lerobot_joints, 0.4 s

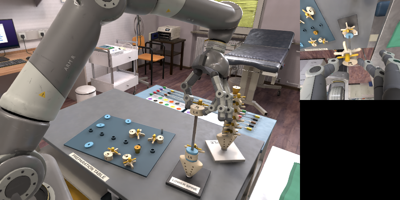R joints -18 35 -25 71 -37 122 32, 589 -2 1094, -38 -11 -92, 19 -98 4, 40, tips 0 -33 176, 30 94 176, 0 30 178, -30 95 176. Torso joints 720. Base. Camera 111 -409 1405, 52 74 -43, 82 -57 1
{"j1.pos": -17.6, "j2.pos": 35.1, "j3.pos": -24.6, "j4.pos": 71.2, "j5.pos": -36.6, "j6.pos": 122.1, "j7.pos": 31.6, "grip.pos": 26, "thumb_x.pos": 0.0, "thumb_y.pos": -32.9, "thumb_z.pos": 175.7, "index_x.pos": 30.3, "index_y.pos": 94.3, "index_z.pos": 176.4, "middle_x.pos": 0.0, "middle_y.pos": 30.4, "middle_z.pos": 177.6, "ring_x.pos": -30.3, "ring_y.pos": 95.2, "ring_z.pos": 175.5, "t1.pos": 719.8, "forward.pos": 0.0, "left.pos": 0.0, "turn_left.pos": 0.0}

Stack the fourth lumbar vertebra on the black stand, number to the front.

{"j1.pos": -17.8, "j2.pos": 36.0, "j3.pos": -24.5, "j4.pos": 73.9, "j5.pos": -33.1, "j6.pos": 116.6, "j7.pos": 34.8, "grip.pos": 17, "thumb_x.pos": 0.0, "thumb_y.pos": -22.1, "thumb_z.pos": 173.0, "index_x.pos": 30.3, "index_y.pos": 94.4, "index_z.pos": 176.3, "middle_x.pos": 0.0, "middle_y.pos": 13.5, "middle_z.pos": 173.2, "ring_x.pos": -30.3, "ring_y.pos": 95.2, "ring_z.pos": 175.5, "t1.pos": 719.8, "forward.pos": 0.0, "left.pos": 0.0, "turn_left.pos": 0.0}
